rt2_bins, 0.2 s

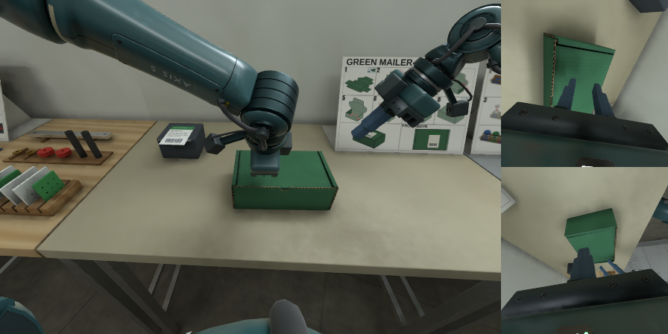R 528 -163 173, 7 52 -85, -99 -6 -12, 0. L 468 40 119, 57 7 -82, 82 10 57, 32. Base. Head 9 38. Camera 114 13 381, 78 12 -62, 15 -99 0

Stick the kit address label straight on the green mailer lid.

0 128 128 129 128 127 128 255 137 168 128 129 115 128 181 128 128 128 128 128
